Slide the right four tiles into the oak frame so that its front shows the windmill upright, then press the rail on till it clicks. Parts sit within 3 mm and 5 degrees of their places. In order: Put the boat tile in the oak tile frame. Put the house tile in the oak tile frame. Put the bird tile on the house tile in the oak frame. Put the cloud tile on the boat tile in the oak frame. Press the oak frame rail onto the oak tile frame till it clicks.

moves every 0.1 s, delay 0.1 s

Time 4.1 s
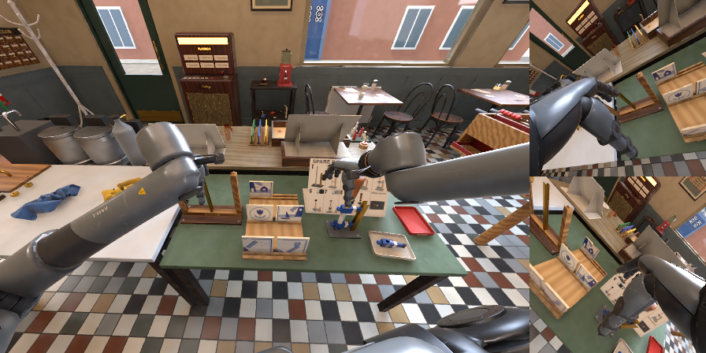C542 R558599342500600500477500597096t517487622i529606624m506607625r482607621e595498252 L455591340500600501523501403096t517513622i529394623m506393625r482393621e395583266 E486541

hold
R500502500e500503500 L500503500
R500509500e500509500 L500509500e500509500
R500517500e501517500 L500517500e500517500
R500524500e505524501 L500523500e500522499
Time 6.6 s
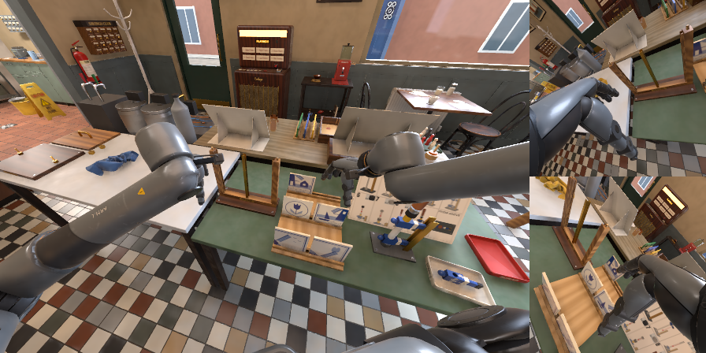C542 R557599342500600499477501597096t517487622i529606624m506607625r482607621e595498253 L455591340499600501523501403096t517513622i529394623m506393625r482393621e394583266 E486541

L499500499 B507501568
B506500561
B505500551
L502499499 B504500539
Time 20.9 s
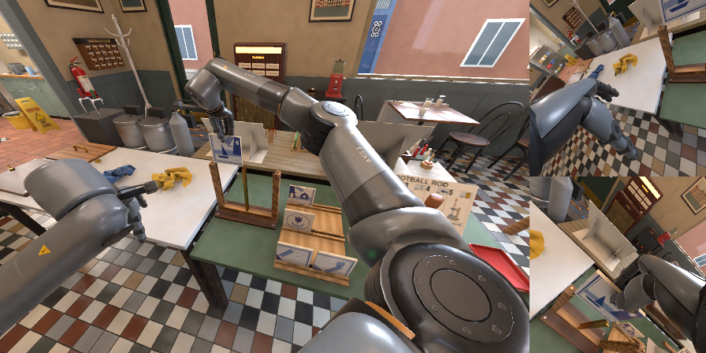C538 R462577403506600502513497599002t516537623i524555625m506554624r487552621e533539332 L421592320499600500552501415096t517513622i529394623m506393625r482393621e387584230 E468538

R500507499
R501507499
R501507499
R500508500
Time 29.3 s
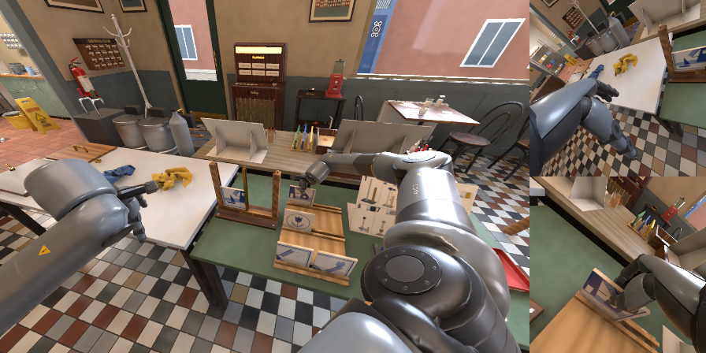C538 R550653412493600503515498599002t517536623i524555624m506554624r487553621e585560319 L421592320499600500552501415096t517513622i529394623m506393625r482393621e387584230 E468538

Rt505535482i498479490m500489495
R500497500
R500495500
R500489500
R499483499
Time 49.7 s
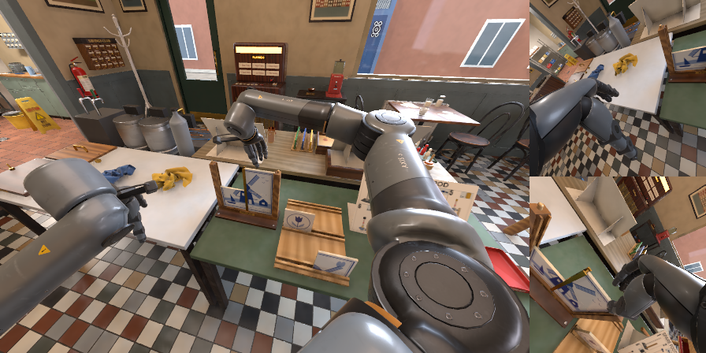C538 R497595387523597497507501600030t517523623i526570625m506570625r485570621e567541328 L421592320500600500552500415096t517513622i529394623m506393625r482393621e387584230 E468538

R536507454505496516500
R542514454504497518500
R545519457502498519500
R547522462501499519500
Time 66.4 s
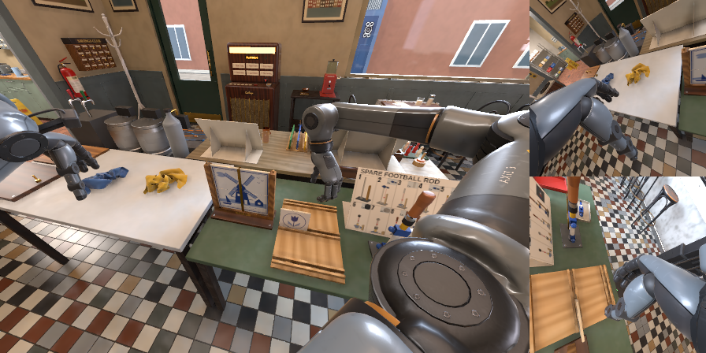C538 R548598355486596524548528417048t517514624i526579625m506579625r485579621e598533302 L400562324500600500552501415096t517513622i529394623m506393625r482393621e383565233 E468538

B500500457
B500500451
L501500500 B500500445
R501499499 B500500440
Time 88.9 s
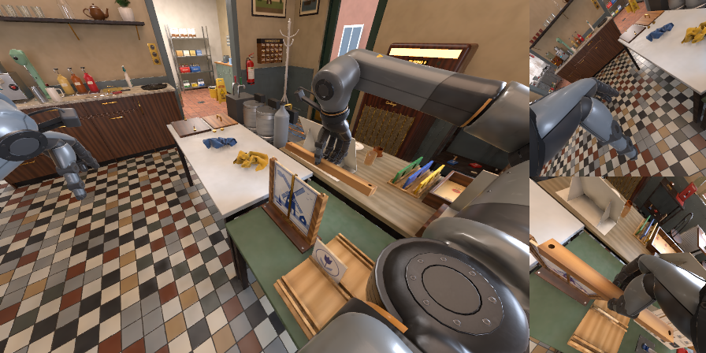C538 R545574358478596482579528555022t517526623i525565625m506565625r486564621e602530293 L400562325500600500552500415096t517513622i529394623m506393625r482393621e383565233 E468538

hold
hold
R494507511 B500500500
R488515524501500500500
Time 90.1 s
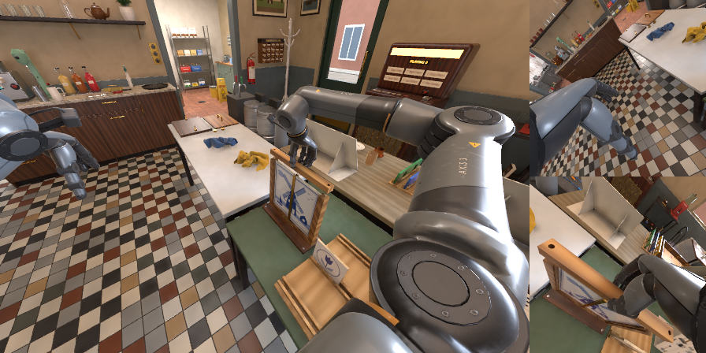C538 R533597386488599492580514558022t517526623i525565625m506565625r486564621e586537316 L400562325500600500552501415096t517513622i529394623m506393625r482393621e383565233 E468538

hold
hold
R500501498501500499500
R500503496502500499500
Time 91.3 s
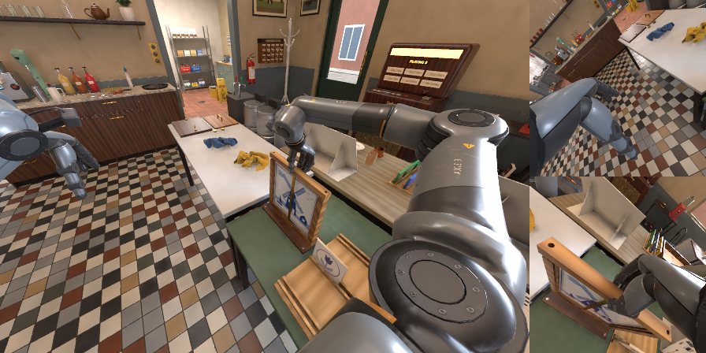C538 R532601386489599495580512558022t516526623i525565625m506565625r486564621e586538317 L400562325500600500552501415096t517513622i529394623m506393625r482393621e383565233 E468538

R500506500
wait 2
R500500500
R500494500498500500500
R500490500498500500500
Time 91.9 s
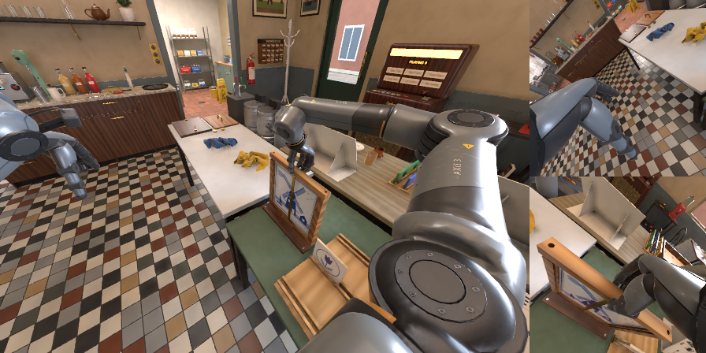C538 R532601385489599495580512558022t516526623i525565624m506565625r486564621e586538317 L400562325500600500552501415096t517513622i529394623m506393625r482393621e383565233 E468538

R500487499498500500500
R500491499
hold
R500499500
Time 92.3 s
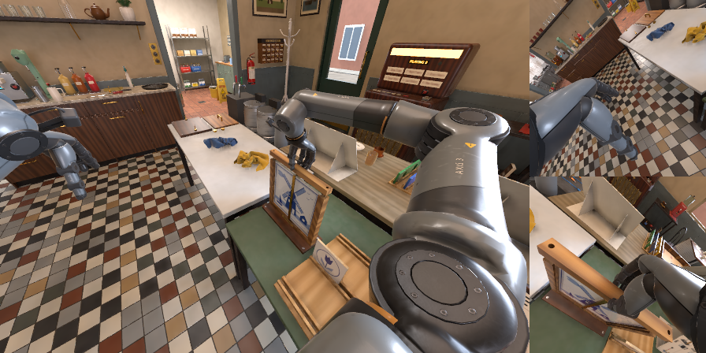C538 R532597385489599493580514558022t516526623i525565625m506565625r486564621e585537317 L400562325500600500552501415096t517513622i529394623m506393625r482393621e383565233 E468538

hold
hold
R500500499501500499500
R500501500
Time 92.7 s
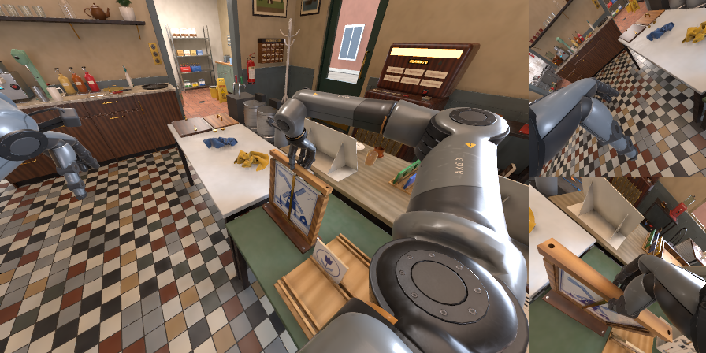C538 R533597385489599493580513558022t516526623i525565625m506565625r486564621e585537316 L400562325500600500552501415096t517513622i529394623m506393625r482393621e383565233 E468538

R500503500
R500504500
R500504500
R500504500t504537485r500494498
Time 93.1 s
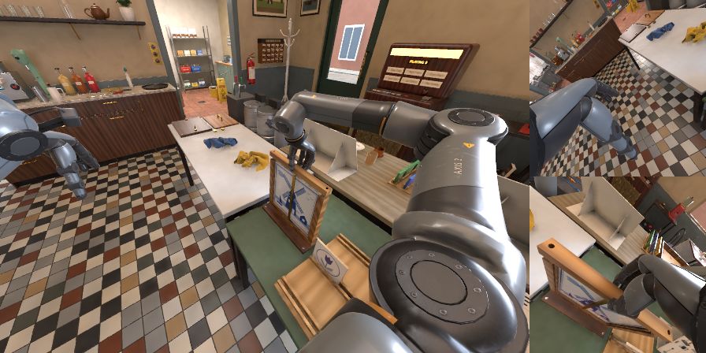C538 R533599385489599493580512558022t516526623i525565625m506565625r486564621e585537317 L400562325500600500552501415096t517513622i529394623m506393625r482393621e383565233 E468538

R500505499
R500506499
R500506500
R500505500500501500500
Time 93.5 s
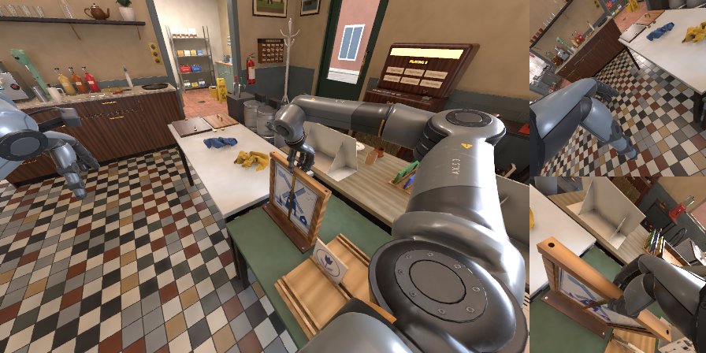C538 R532601386489599494580512558022t516526623i525565624m506565625r486564621e585538317 L400562325500600500552501415096t517513622i529394623m506393625r482393621e383565233 E468538

hold
hold
hold
R501499500
R500493500498500500500e498495500
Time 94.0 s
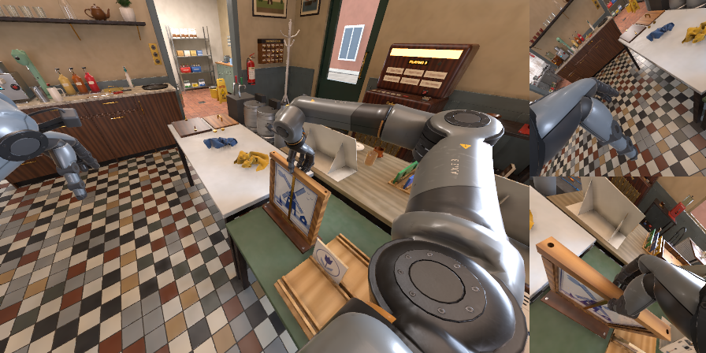C538 R532601386489599494581512558022t516526623i525565624m506565625r486564621e585538317 L400562325500600501552501415096t517513622i529394623m506393625r482393621e383565234 E468538

R500488500
R500486500499501499500
hold
R500497499499500500500
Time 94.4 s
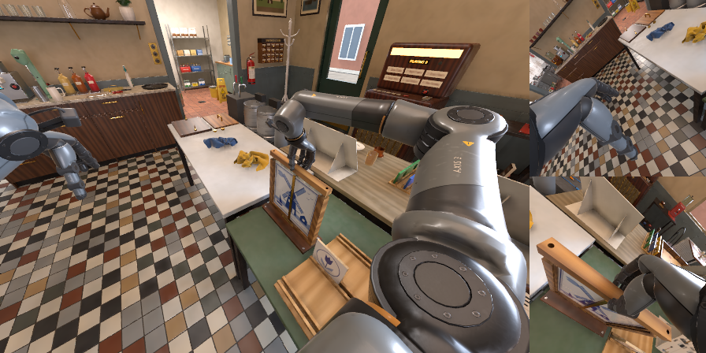C538 R533597386490599492581513557022t516526623i525565624m506565625r486564621e584536317 L400562325500600500552501415096t517513622i529394623m506393625r482393621e383565233 E468538

hold
hold
R500501500501500500500
R499502500502500499500
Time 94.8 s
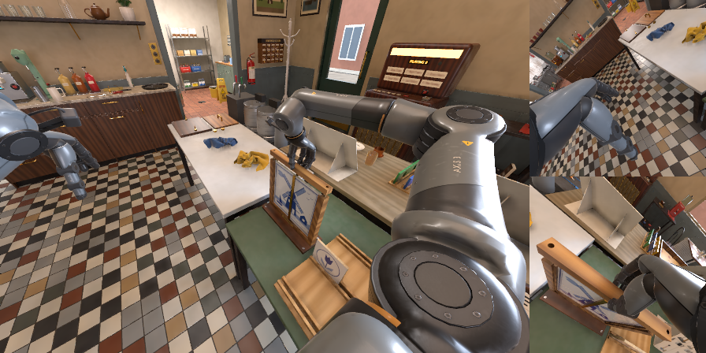C538 R533597385490599491581513557022t516526623i525565624m506565625r486564621e584536317 L400562325500600500552501415096t517513622i529394623m506393625r482393621e383565233 E468538

R500503500
R500504500
R500505500
R500505500
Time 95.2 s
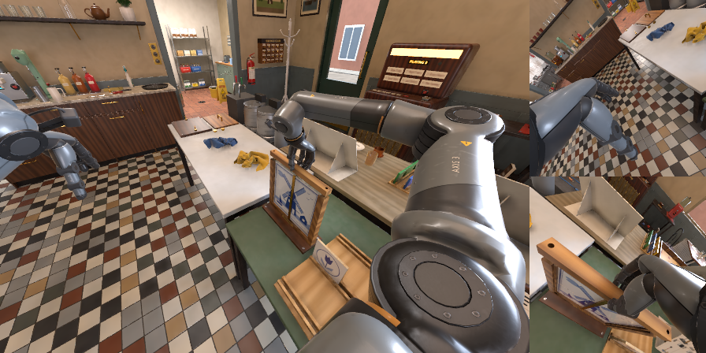C538 R532599386491599493581512557022t516526623i525565624m506565625r486564621e584537317 L400562325500600500552501415096t517513622i529394623m506393625r482393621e383565233 E468538

R500505499
R500505499
R500505500
R500504500
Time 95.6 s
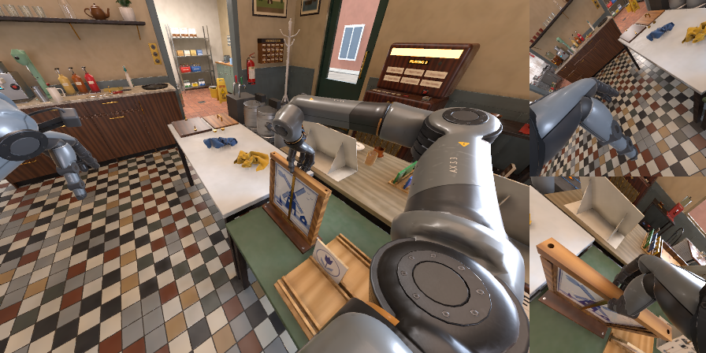C538 R533601386491599493581512557022t516526623i525565624m506565625r486564621e584538318 L400562325500600500552501415096t517513622i529394623m506393625r482393621e383565233 E468538

R500502500
hold
hold
R500503499
R500507499
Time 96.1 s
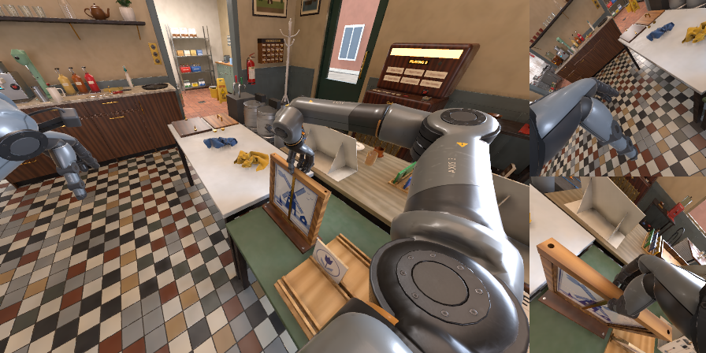C538 R533602386491599493581512557022t516526623i525565624m506565625r486564621e584538318 L400562325500600500552501415096t517513622i529394623m506393625r482393621e383565233 E468538

R500509499
R500511500
R500513499
R500514499t505538484m500488495r500496499
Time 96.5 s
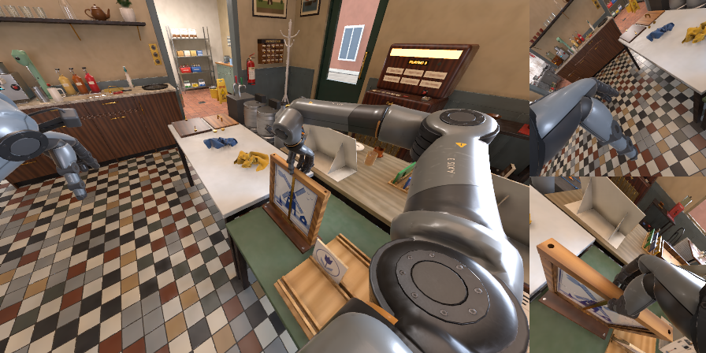C538 R533603387490599494581511557022t516526623i525565624m506565625r486564620e584538319 L400562325500600501552501415096t517513622i529394623m506393625r482393621e383565234 E468538

hold
R500514500
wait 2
R500509500
R500504499
R500500499
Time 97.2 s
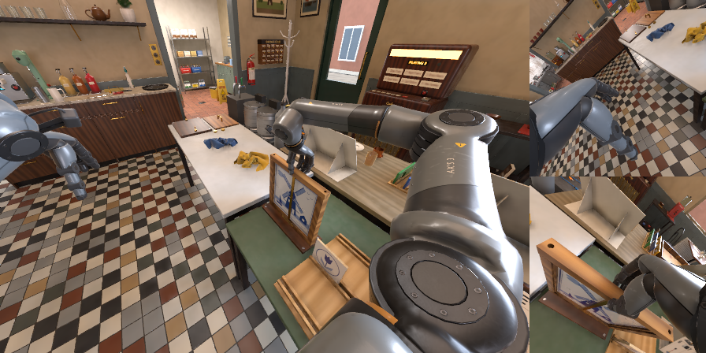C538 R533603386491599494581511557022t516526623i525565624m506565625r486564620e584538318 L400562325500600501552501415096t517513622i529394623m506393625r482393621e383565234 E468538

R499498499
R499497499
hold
hold
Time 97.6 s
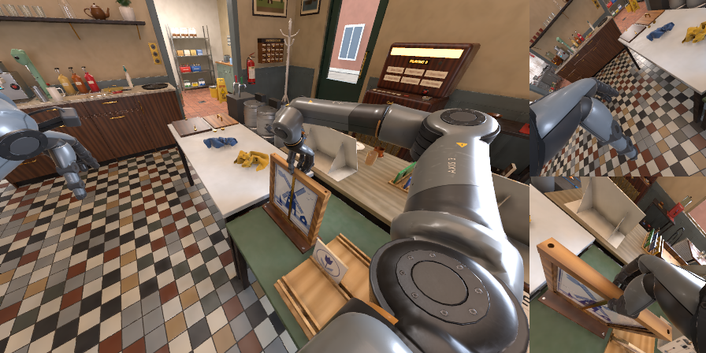C538 R532603385491599493581512557022t516527623i525565625m506565625r486564621e584538317 L400562325500600500552501415096t517513622i529394623m506393625r482393621e383565233 E468538

R500500499t502520494i499489497m500493498r500497499
R500501499t500499500i500499500m500499500r500499500
Ri500501500m500501500r500501500
Rt500499500i500502500m500502500r500502500
R499500499t500499500i500502500m500502500r500503500
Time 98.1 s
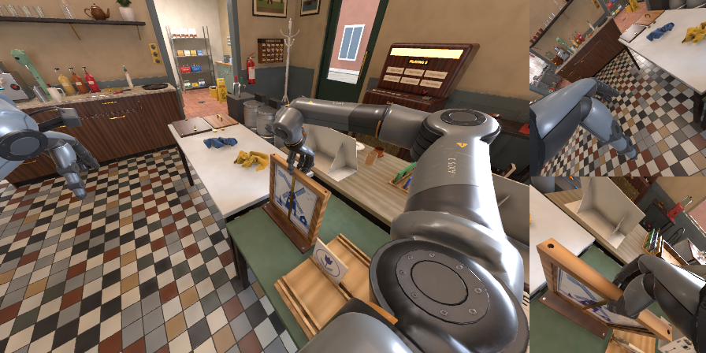C538 R533603386491599493581512557026t517524624i525567625m506567625r486566621e584538318 L400562325500600500552501415096t517513622i529394623m506393625r482393621e383565233 E468538

R499497499t500498500i500502500m500503500r500503500
R499486499t500493499i501508499m500508499r499508500
R497474498t500489500i501515499m500513499r499512500
R490464493t500490500i501512500r499512500
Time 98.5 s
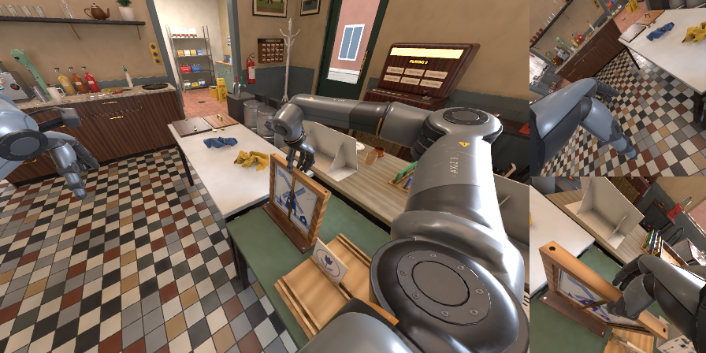C538 R532597385491599493581512557041t517518623i526576624m506575625r485574621e584537317 L400562325500600500552501415096t517513622i529394623m506393625r482393621e383565233 E468538

R482460487t500494500i501506500m500506500
R470465480i500500501
R461474475i500499500
R458485473
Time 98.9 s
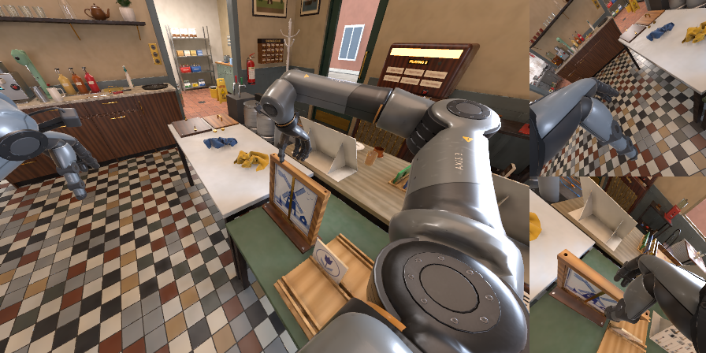C538 R520582377491599493581512557052t517512623i527581625m506581625r484581621e579534320 L400562325500600500552501415096t517513622i529394623m506393625r482393621e383565233 E468538

R460494474e479496511
R469498480e483496508
R481500487
R491501493
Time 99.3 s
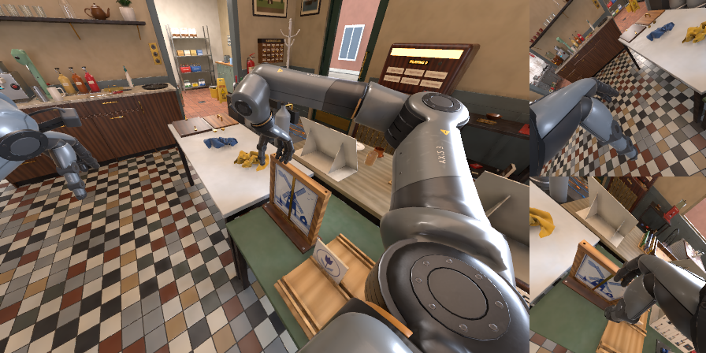C538 R506580368491599493582511557052t516512623i527581625m506581625r484581621e572533324 L400562325500600500552501415096t517513622i529394623m506393625r482393621e383565233 E468538

hold
hold
hold
hold
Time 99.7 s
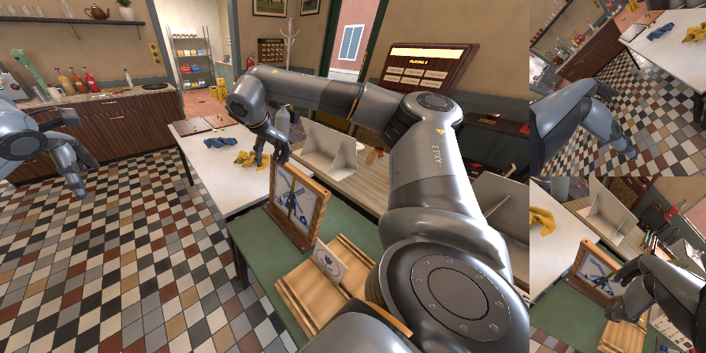C538 R505580368491599493581512557052t516512623i527581625m506581625r484581621e571533324 L400562325500600500552501415096t517513622i529394623m506393625r482393621e383565233 E468538

hold
hold
hold
hold
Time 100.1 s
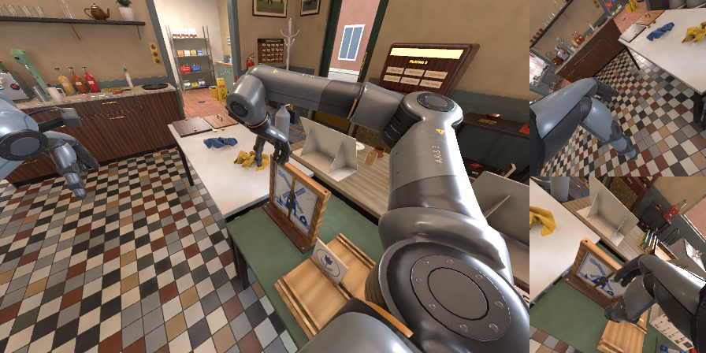C538 R505580368491599493581512557052t516512623i527581625m506581625r484581621e571533324 L400562325500600500552501415096t517513622i529394623m506393625r482393621e383565233 E468538

hold
hold
hold
hold
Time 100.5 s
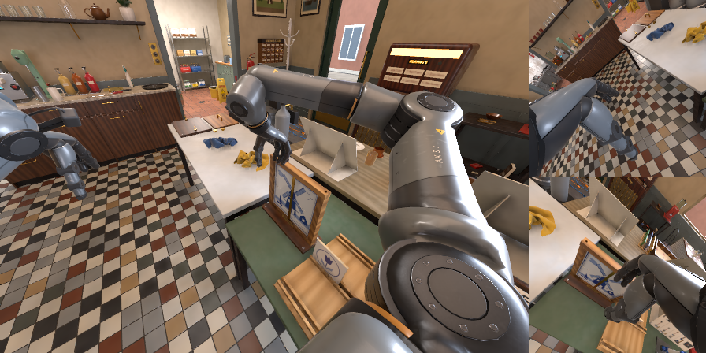C538 R505580368491599493581512557052t516512623i527581625m506581625r484581621e571533324 L400562325500600500552501415096t517513622i529394623m506393625r482393621e383565233 E468538

done
